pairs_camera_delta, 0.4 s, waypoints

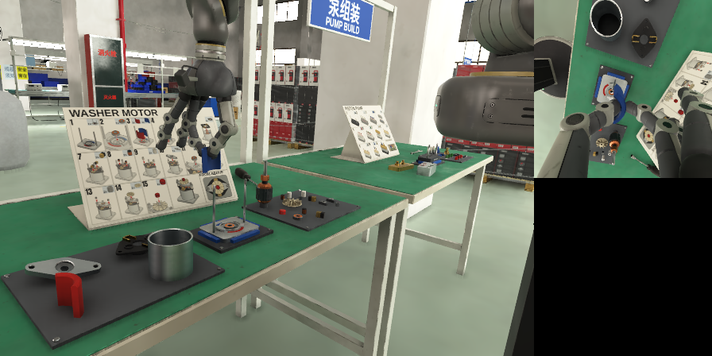R -127 -66 766, -8 96 25, -89 -18 42, 4, tips 0 -15 176, 30 98 175, 0 12 178, -30 94 176. Base. Camera 328, 5 -97 -24

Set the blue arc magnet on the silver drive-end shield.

position x=+19 y=+55 z=+62 rotation rx=-0.7 ry=+12.9 rz=+2.4 grip=-4 thumb thumb_x=+0 thumb_y=+14 thumb_z=-7 index index_x=+0 index_y=+1 index_z=+0 middle middle_x=+0 middle_y=-21 middle_z=-10 ring ring_x=+0 ring_y=+1 ring_z=+0 | base forward=+0 left=+0 turn_left=+0.0
